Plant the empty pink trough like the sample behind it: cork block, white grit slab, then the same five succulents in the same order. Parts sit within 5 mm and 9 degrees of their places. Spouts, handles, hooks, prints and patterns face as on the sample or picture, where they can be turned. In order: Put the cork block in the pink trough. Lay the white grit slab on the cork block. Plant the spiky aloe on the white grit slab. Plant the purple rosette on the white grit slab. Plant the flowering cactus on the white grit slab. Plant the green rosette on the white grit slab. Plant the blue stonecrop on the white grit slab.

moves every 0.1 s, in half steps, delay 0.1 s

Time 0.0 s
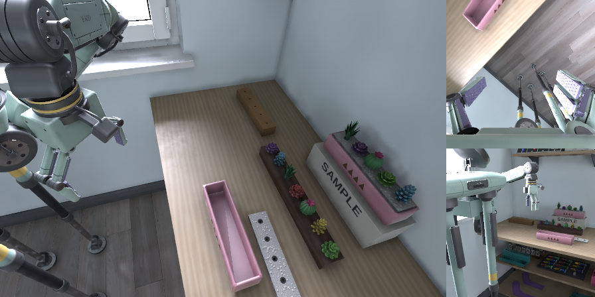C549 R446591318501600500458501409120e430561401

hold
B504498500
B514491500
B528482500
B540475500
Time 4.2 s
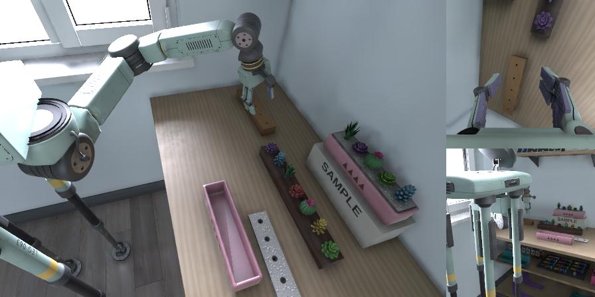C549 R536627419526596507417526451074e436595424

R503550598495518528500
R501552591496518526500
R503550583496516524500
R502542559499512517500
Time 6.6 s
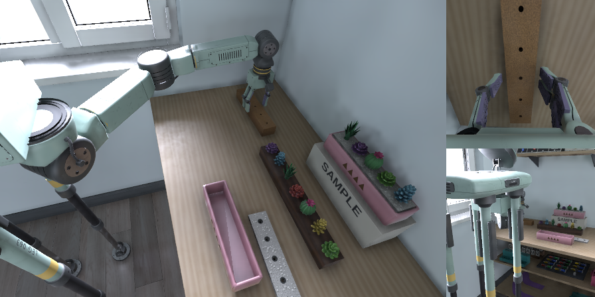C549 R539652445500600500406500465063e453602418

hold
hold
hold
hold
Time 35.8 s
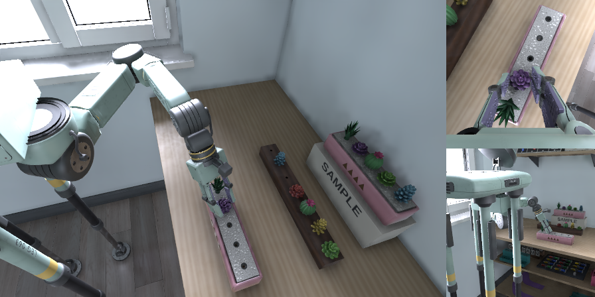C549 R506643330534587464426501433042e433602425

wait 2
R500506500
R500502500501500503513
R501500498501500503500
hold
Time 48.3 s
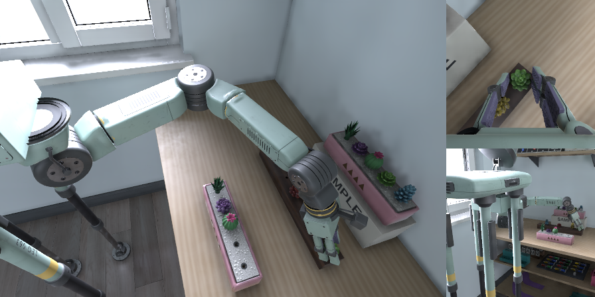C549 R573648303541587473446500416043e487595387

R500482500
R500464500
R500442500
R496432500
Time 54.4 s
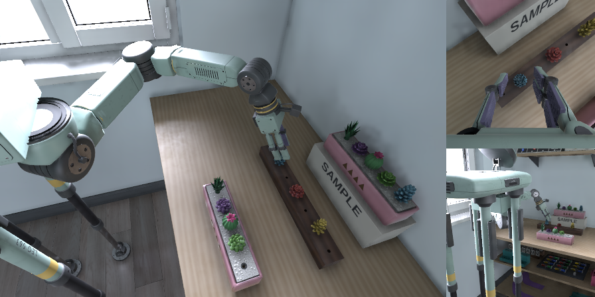C549 R551637373546587482465499406049e442598423

hold
hold
R500510500
R501522498
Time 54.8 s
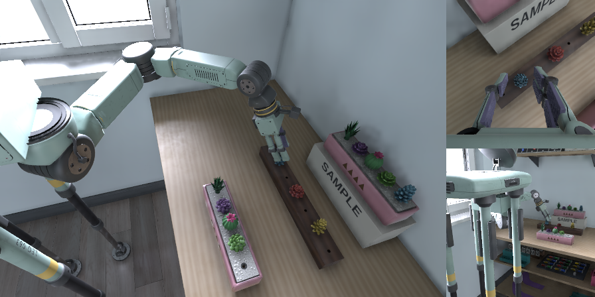C549 R551637373546587482465500406049e442599423

R501534498
R500540500501500498500
R499536502
R498528499
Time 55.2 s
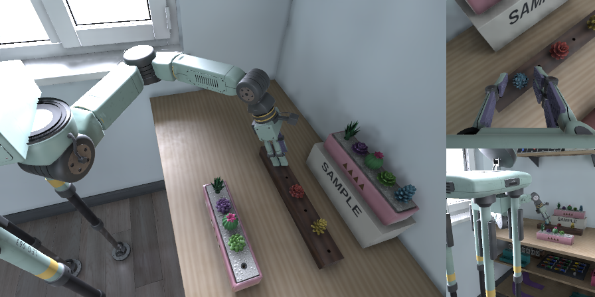C549 R551645373547587483465500406049e442602423

R499516497
hold
R500500500
R500500500500500500483
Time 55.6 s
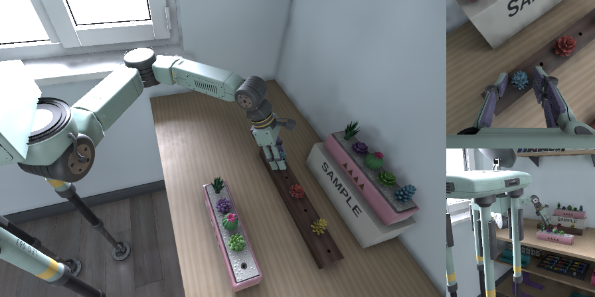C549 R551648372547587483465501406049e442603423

hold
hold
hold
hold
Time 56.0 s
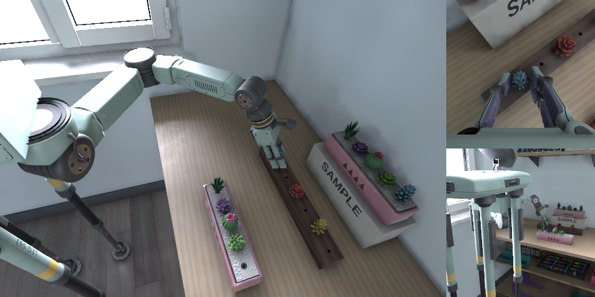C549 R551648372547587483465501406035e442603423

hold
R500498500500500500496
R500484500
R500466500
R500446500
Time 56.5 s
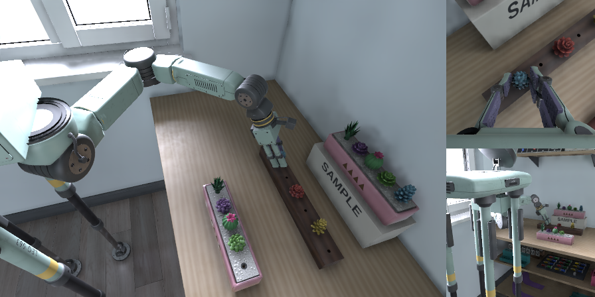C549 R551644372547586483465500406035e442602423

R499434497
R490430477
R478436452
R469456427
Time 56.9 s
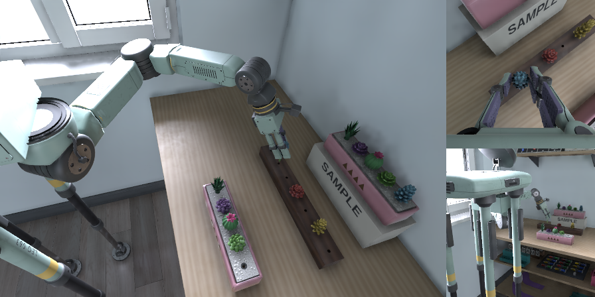C549 R549630367547586483465501406035e443594422

R464474409
R460486402
R458492401
R457494398
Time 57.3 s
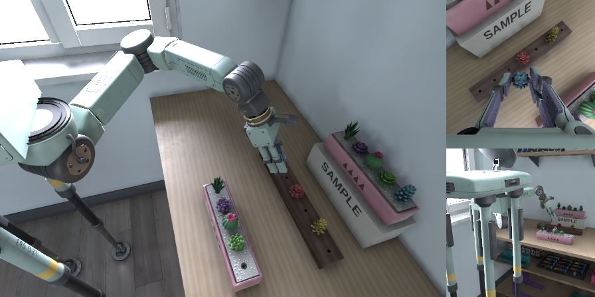C549 R540626347547586483465501406035e446587419

R460494402499500502500
R458494401
R458494401
R460494403
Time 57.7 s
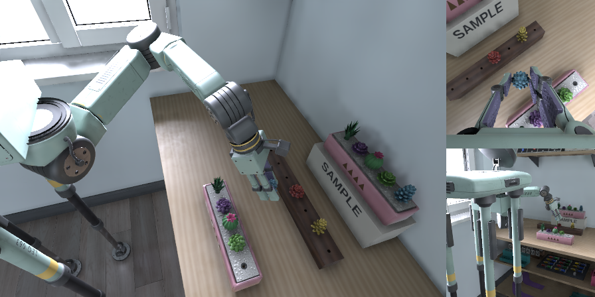C549 R532625326547587483465501406035e455579412

R459494399e556474454
R457498398e571500449
R458502401e573504443
R462512409e564492440
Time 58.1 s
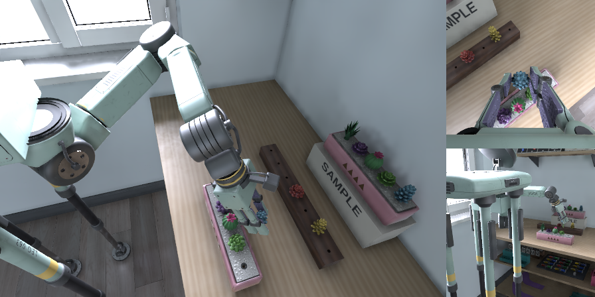C549 R523624304547587483465501406035e469577401

R467524422e558502444
R478530448e550532462
R489530474e532534481
R495520491e511516494
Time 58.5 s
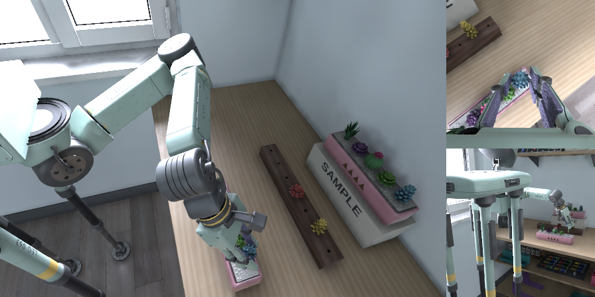C549 R518630292547587483465501406035e479580393

Re501502498
R499500502500498500500
hold
hold
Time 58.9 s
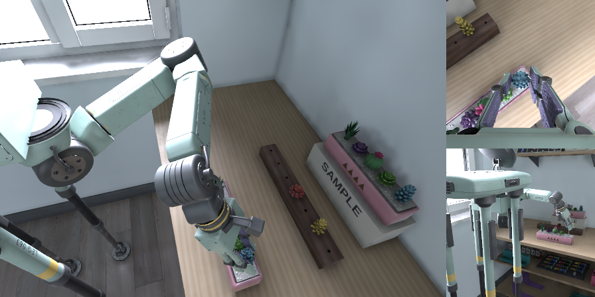C549 R517631292547587483466500406035e479580392

R503508499
R503518499
R502522501
R500524500
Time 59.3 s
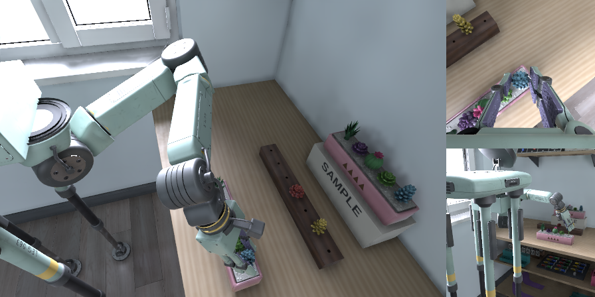C549 R518634292547587484466500406035e479581392

R500526500
R500528500
R500530500
R498534499
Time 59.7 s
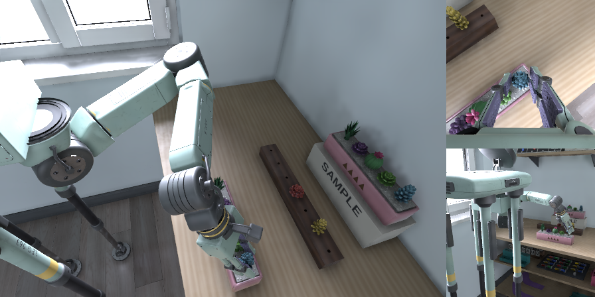C549 R518639292548586484466501406035e480584392

R498536499
R498532499
R498522499
hold
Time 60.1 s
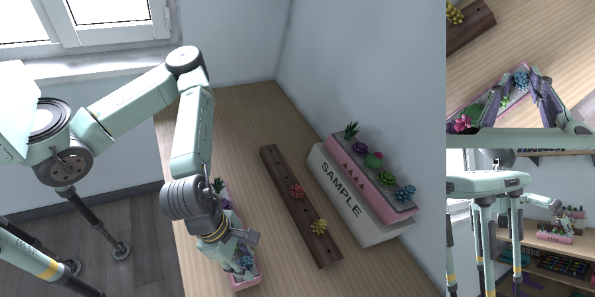C549 R518643292548586483466501406035e481585392

hold
R498508499
R500502500498500504514
hold
hold
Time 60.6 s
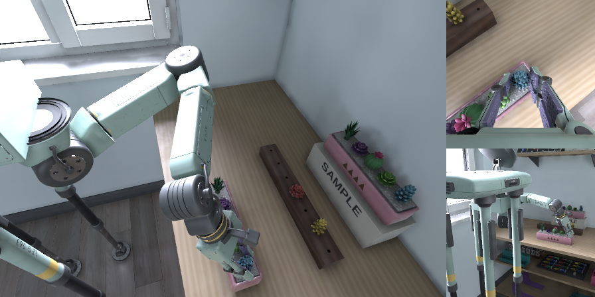C549 R518644292548586483466500406037e481586393

hold
hold
R500498500
R500496500
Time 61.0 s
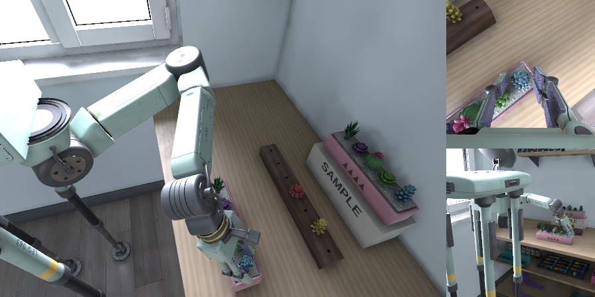C549 R518644292547587483466500406049e481586393

R500486500
R500472500
R500446500
R500426500
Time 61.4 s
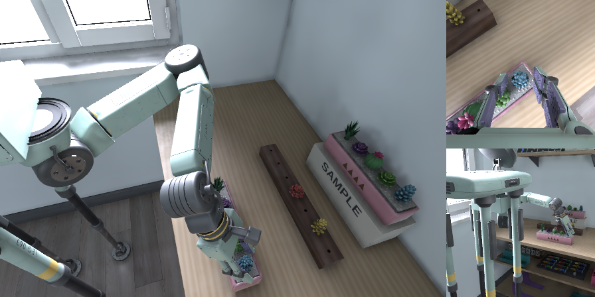C549 R518639292547587483466500406049e480583393

R495412502
R487410505500500500521
R466420514
R445432523
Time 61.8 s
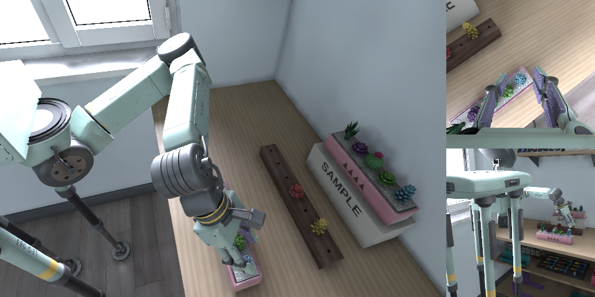C549 R515620293547586483466500406050e475575394

R437450528
R437460528e470492525
R450474523
R466484514
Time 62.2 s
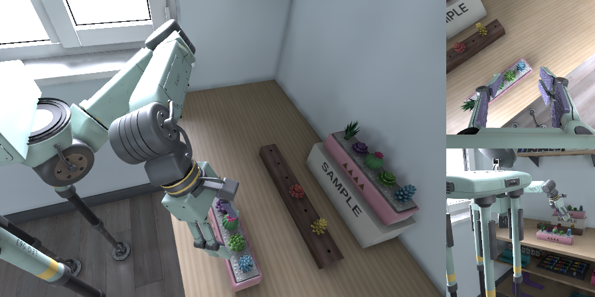C549 R502610299548586483466500406070e469572399

R484494507
hold
hold
R500502500
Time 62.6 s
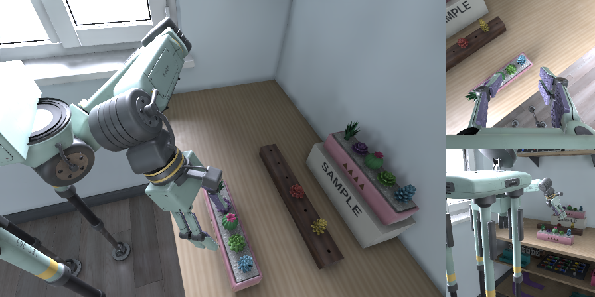C549 R499608300547586483466500406070e468572400

hold
hold
hold
hold
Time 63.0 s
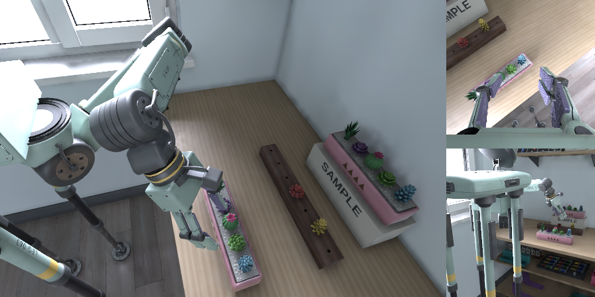C549 R499609300547587483466500406070e468572400

hold
hold
hold
hold
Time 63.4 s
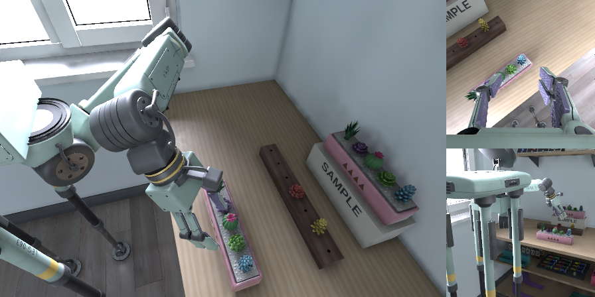C549 R499609300547587483466500406070e468572400

done
